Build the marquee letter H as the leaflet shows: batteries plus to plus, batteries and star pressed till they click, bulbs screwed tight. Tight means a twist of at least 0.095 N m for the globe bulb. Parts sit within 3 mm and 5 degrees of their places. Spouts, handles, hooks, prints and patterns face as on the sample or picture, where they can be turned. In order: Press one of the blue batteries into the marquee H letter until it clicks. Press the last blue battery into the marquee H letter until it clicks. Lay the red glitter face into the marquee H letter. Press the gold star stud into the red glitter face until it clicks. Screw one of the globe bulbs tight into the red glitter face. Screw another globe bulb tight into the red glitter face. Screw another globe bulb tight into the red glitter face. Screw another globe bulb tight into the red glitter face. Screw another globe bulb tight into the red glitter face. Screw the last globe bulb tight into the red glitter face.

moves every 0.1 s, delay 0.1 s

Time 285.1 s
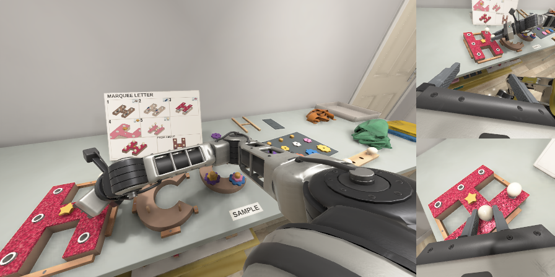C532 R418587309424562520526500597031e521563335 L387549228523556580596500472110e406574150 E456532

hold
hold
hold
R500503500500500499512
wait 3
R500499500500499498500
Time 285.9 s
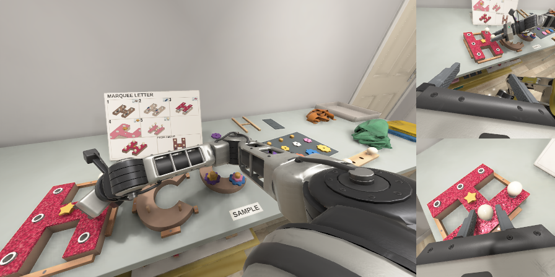C532 R418588309425563520526500597043e521563335 L388549228523556580596500472110e406574150 E456532

R500499500499498495500
R500499500499495491500
R501500500498493486500
R501500500498492483500
R501499499497492482500
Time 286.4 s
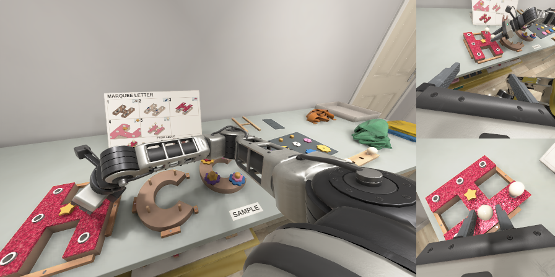C532 R419588309435575513518498598043e518559336 L388549228523556580596500472110e406574150 E456532

R502499499497492482500
R502499499498491483500
R502500500499491483500
R501500500500492482500
R501500499500492482500
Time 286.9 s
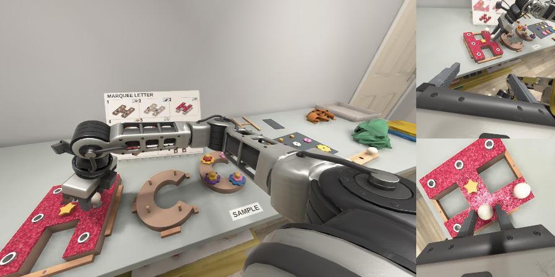C532 R419588309464593502500498600043e505549334 L388549228523556580596500472110e406574150 E456532

R501501499500492482500
R501501500501492483500
R501501501502492484500
R501500501501493486500
R501500500501495490500
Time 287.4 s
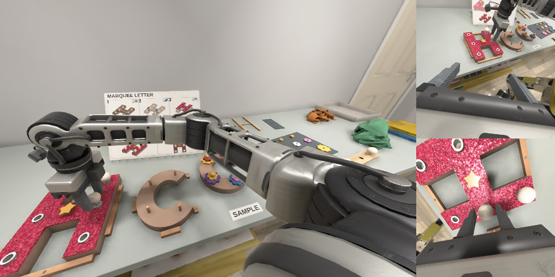C532 R420588309494600500485499599043e493543327 L388549228523556580596500472110e406574150 E456532

R500499500501497494500
R500500500
R500500500500500499500
hold
hold
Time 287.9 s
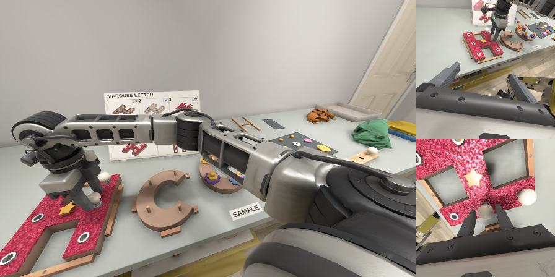C532 R420588309500600500482500598043e490542325 L388549228523556580596500472110e406574150 E456532

R500500500500500500486
hold
hold
hold
R500500500500504500500
R500500500500522500500
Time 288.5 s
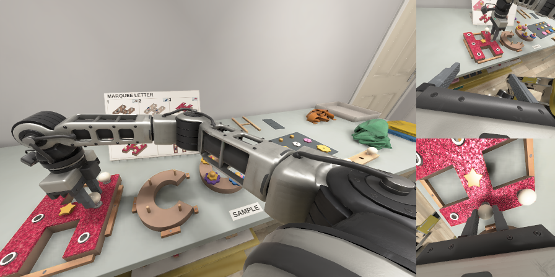C532 R420588309500600500483500598031e490542325 L388549228523556580596500472110e406574150 E456532

R500501500500541500500
R500501500500551500500
R499501500501553500500
R500501500501554500500
R500501501500554500500
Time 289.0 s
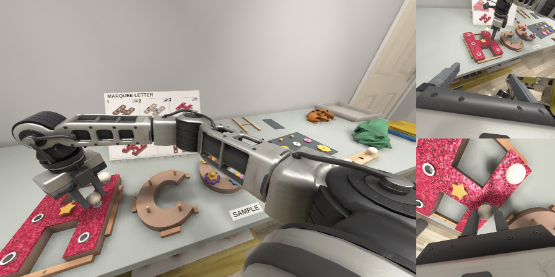C532 R420588309500600500558500582031e490543324 L388549228523556580596500472110e406574150 E456532

R500501501500553500500
R500501500501553500500
R500501500501554500500
R500501500500554500500
R500501500500553500500
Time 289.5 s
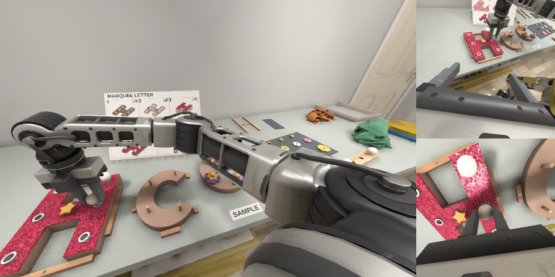C532 R420588309500600500600500507031e489544324 L388549228523556580596500472110e406574150 E456532

R500501500500550500500
R500501500500532500500
hold
hold
hold
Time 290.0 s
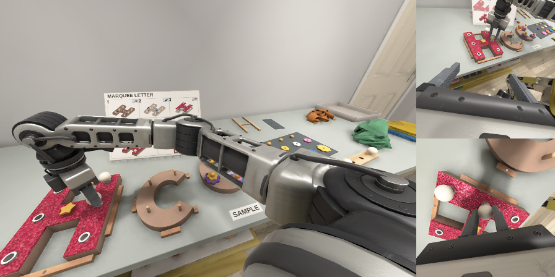C532 R420588309500600500582500443031e489545324 L388549228523556580596500472110e406574150 E456532

R500501500500500500510
hold
hold
hold
R500500500500487500500
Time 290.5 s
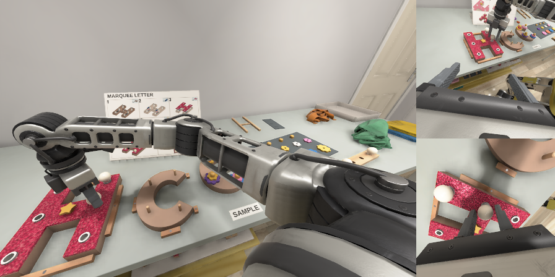C532 R420588309500600500582500443041e489545324 L388549228523556580596500472110e406574150 E456532

R500500500500465500500
R500499500500450500500
R500499500500445500500
R500500500500443500500
R500500500500443500500
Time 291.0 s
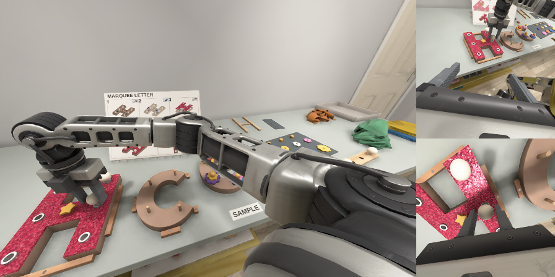C532 R420588309500600500599500513041e489544324 L388549228523556580596500472110e406574150 E456532

R500500500500444500500
R500500500499444500500
R500500500499443500500
R500500501500443500500
R500500500500444500500
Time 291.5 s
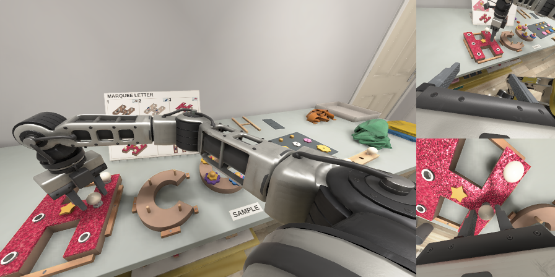C532 R420588309500600500529500596041e490542325 L388549228523556580596500472110e406574150 E456532

R500500500500444500500
R500500500500443500500
R500500500500443500500
R500500500500444500500
R500500500500444500500
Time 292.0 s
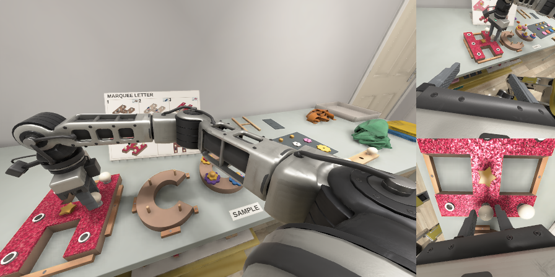C532 R420588309500600500440500580041e490540325 L388549228523556580596500472110e406574150 E456532

R500500500500443500500
R500500500500443499500
R500500500500444499500
R500500500499444500500
R500500500499443500500
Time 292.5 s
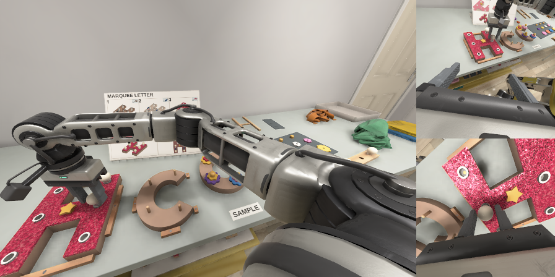C532 R420588309500600500402500480041e490539325 L388549228523556580596500472110e406574150 E456532

R500500500500443500500
R499500499500444500500
R500500500500444500500
R500500500500443500500
R500500500500443500500
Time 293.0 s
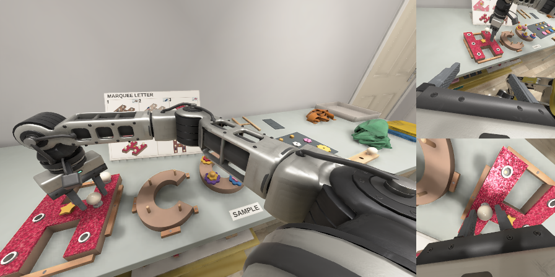C532 R420588309500600500468500405041e490538325 L388549228523556580596500472110e406574150 E456532

R500500500500456500500
R500500500500478500500
hold
hold
R500500500500500499488
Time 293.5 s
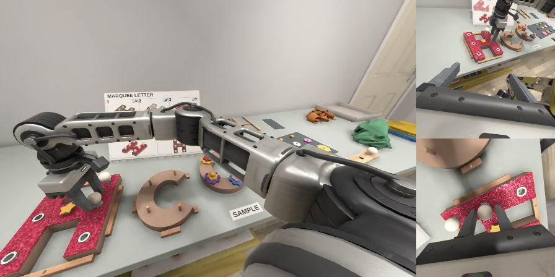C532 R420588309500600500508500400041e490538325 L388549228523556580596500472110e406574150 E456532

hold
hold
hold
R500500500500513501497
R500500500500535501500
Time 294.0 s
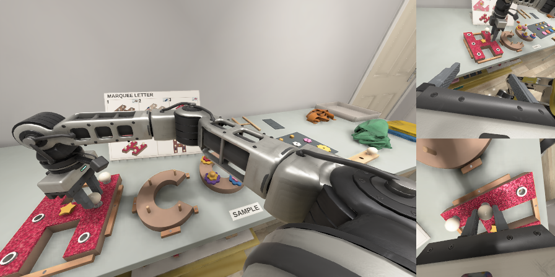C532 R420588309500600500506500400031e490538325 L388549228523556580596500472110e406574150 E456532

R500500500500551500500
R500500500500556500500e498505499
R500500500500556500500
R500500500500556500500
R500500500500557500500
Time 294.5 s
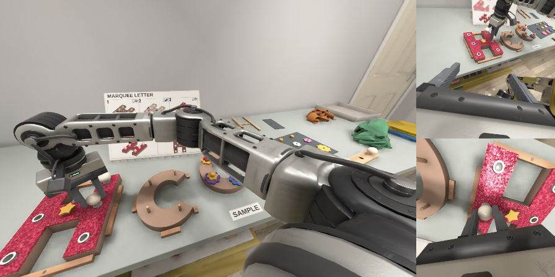C532 R420588309500600500418500443031e490540325 L388549228523556580596500472110e406574150 E456532

R500500500500557500500
R500500500500556500500
R500500500500556500500
R500500499500557500500
R500500499500557500500
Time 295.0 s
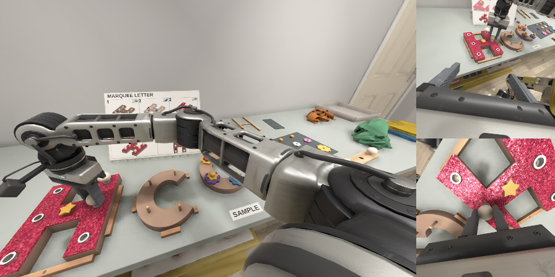C532 R420589309500600500409500542031e490540325 L388549228523556580596500472110e406574150 E456532

R500500499500557500500
R500500500500556500500
R500500500500556500500
R500500500500557500500
R500500500500557500500
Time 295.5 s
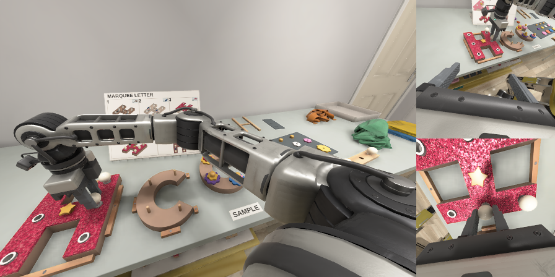C532 R420589309500600500490500600031e490541325 L388549228523556580596500472110e406574150 E456532

R500500500500556500500
R500500500500556500500
R500500500500557500500
R500500500500557500500
R500500500500557500500e497506498
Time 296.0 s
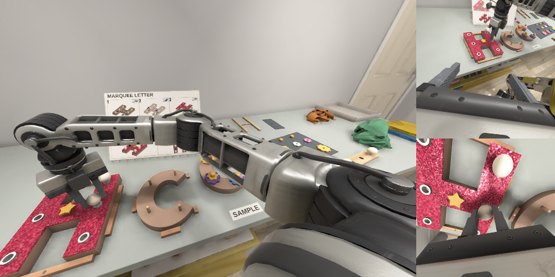C532 R420589309500600500574500567031e490542325 L388549228523556580596500472110e406574150 E456532

R500501500500557500500
R500500500500556500500
R500501500500556500500
R500501500500557500500
R500500500500545500500
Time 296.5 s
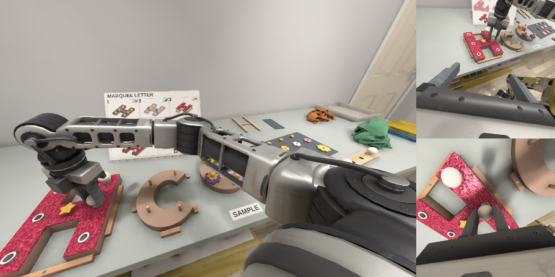C532 R420589309500600500595500470031e490545324 L388549228523556580596500472110e406574150 E456532

R500500500500522500500
hold
hold
R500500500500500500509
hold
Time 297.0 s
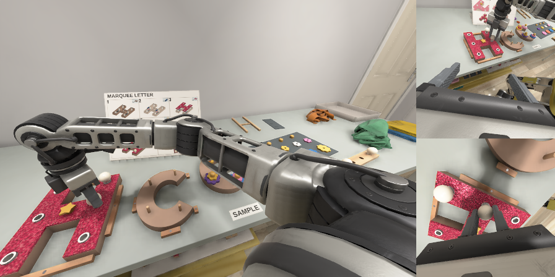C532 R420589309500600500582500443031e490545324 L388549228523556580596500472110e406574150 E456532

hold
hold
R500500500500496500500
R500500500500477500500
R500500500500456500500
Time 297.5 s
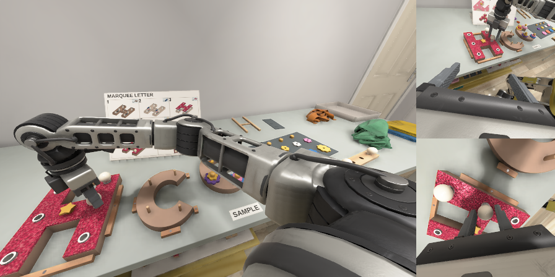C532 R420589309500600500589500455040e490545324 L388549228523556580596500472110e406574150 E456532

R500500500500446500500
R500500500500444500500
R500500501500443500500
R500500500500443500500
R500500500500444500500
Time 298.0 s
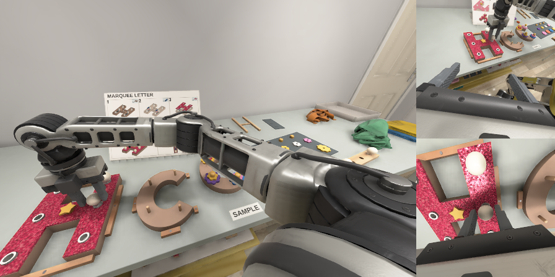C532 R420589309500600500585500552040e490543325 L388549228523556580596500472110e406574150 E456532

R500500500500444500500
R500500500500443500500
R500500500500443500500
R500500500500444500500
R500500500500444500500
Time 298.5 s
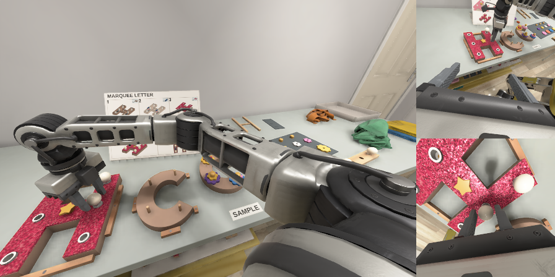C532 R420589309500600500499500600040e490541325 L388549228523556580596500472110e406574150 E456532

R500500500500443500500
R500500500500443500500
R500500500500444500500
R500500500500444499500
R500500500500443499500
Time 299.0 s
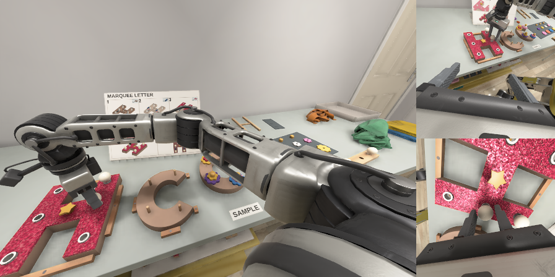C532 R420589309500600500413500550040e490540325 L388549228523556580596500472110e406574150 E456532

R500500500500443500500
R500500500499444500500
R500500500500444500500
R499500500500443500500
R500499500500443500500
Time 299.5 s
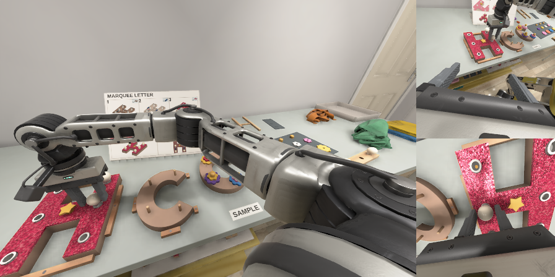C532 R420589309500600500413500450040e490539325 L388549228523556580596500472110e406574150 E456532

R500500500500444500500
R500500500500444500500
R500500500500443499500
R500500500500447499500
R500500500500467500500
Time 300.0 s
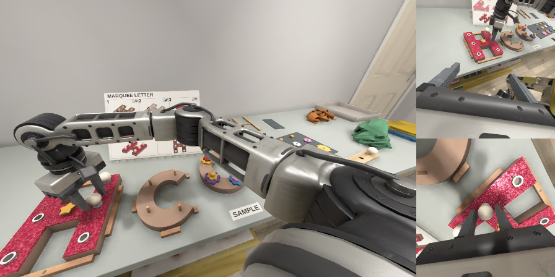C532 R420589309500600500497500400040e490538325 L388549228523556580596500472110e406574150 E456532

R500500500500487500500
hold
R500500500500500500489
R500500500
hold
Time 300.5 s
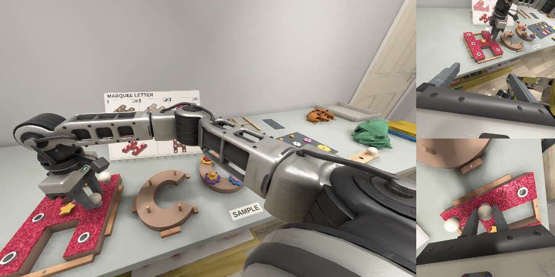C532 R420589309500600500508500400031e490538325 L388549228523556580596500472110e406574150 E456532

hold
R500500500500504500500
R500500500500523500500
R500500500500544500500
R500500500500555500500e501506500
R500500500500557500500
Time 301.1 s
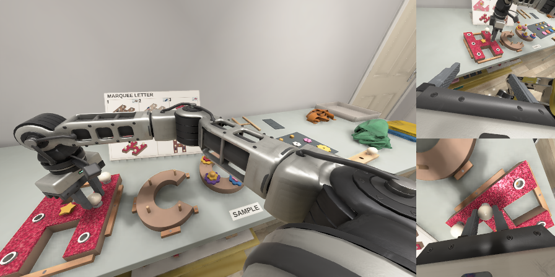C532 R420589309500600500466500406031e490539325 L388549228523556580596500472110e406574150 E456532

R500500500500556500500
R500500500500556500500
R500500500501557500500
R500500500501557500500
R500500499500557500500
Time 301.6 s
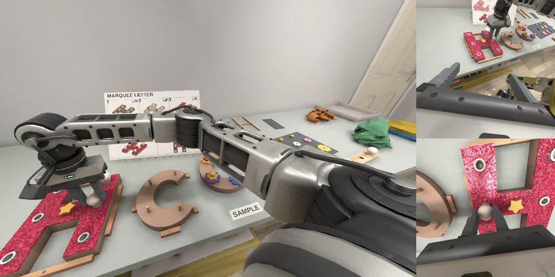C532 R420589309500600500402500482031e490540325 L388548228523556580596500472110e406573150 E456532

R500500499500556500500
R500500499500556500500
R500500500500557500500
R500500500500557501500
R500500500501557500500
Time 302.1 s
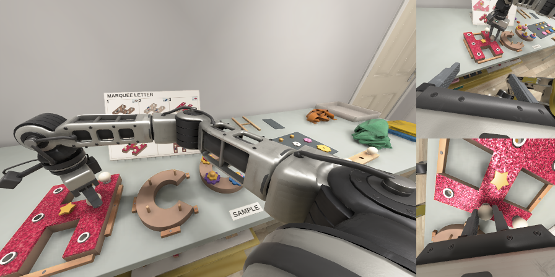C532 R420589309500600500434500575031e490541325 L388548228523556580596500472110e406573150 E456532

R499500500500556500500
R499500500500556500500
R500500500501557501500
R500500500501557500500
R500501500500557500500
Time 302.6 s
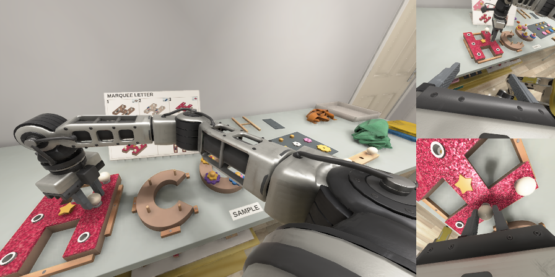C532 R420589309500600500521500598031e490542325 L388548228523556580596500472110e406573150 E456532

R500501500500556500500
R500501500500556500500
R500501500500557500500
R500501500501557500500e499508498
R501501500501556500500
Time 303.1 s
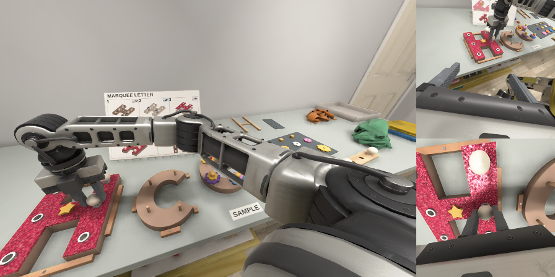C532 R420589309500600500598500521031e490544324 L388548228523556580596500472110e406573150 E456532

R500501500500556500500
R500501500500553500500
R500500500500534500500
R500500500500513500500
hold
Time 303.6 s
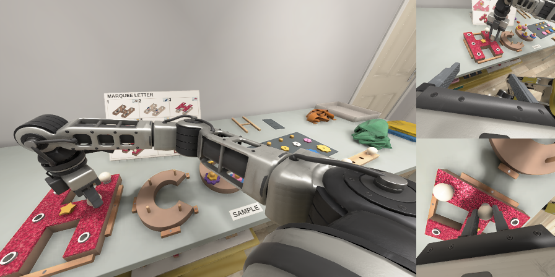C532 R420590309500600500583500445031e489546324 L388549228523556580596500472110e406574150 E456532

hold
R500500500500500500510
hold
hold
hold
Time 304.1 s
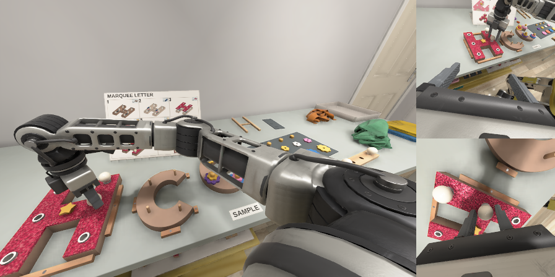C532 R420590309500600500582500443041e489546324 L388549228523556580596500472110e406574150 E456532

R500500500500496500500
R500500500500476500500
R500500500500456500500
R500500500500446500500
R500500500500444500500
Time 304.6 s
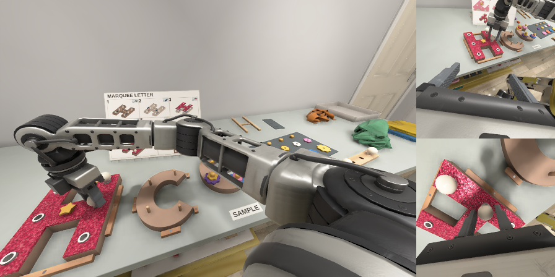C532 R420590309500600500598500482041e490545324 L388548228523556580596500472110e406574150 E456532

R500500500500443500500
R500500500500443500500
R500500500500444500500
R500500500500444499500
R500500500500444499500
